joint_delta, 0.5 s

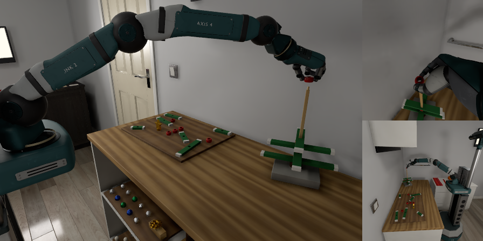R joints 31 54 43 29 56, 794 -404 1176, 64 20 -75, 29 -96 0, 12, tips 16 28 124, 16 65 125, 7 45 63. Torso joints 678. Base. Camera 26 -726 1322, 57 74 -35, 78 -62 -4

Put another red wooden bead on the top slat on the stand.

R500510529461504488t501506499i501494499m500500501 B500500500
